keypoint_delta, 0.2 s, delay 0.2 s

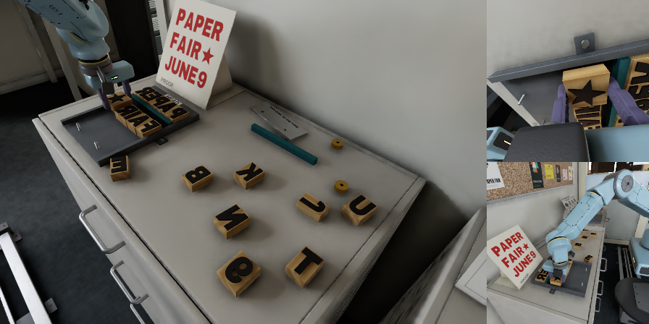R -331 398 651, 0 100 0, 71 0 71, 49. Base. Camera 434, 2 67 74, 100 -2 0

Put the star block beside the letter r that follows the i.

R499510499508500508494500494 B500500500
